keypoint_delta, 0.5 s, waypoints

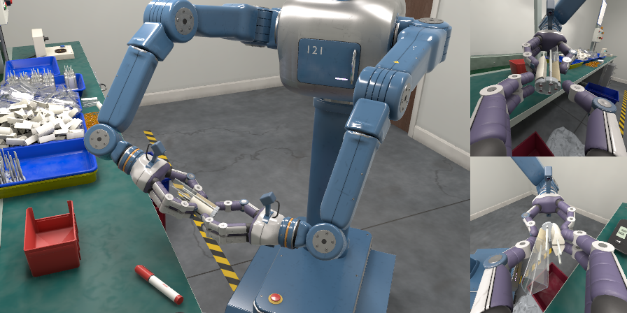R -86 538 812, 84 42 -35, -38 0 -92, 35, tips 0 -26 145, 12 27 147, -12 26 146. L -44 556 793, -92 0 39, 39 0 92, 44, tips 0 30 145, 12 -31 147, -12 -31 147. Camera 668, 0 47 88, 100 0 0

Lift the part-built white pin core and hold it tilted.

R500500500494500486506500513t500504499i500497499m500496499 L498500501492500479510500519t500496500i500504500m500508500
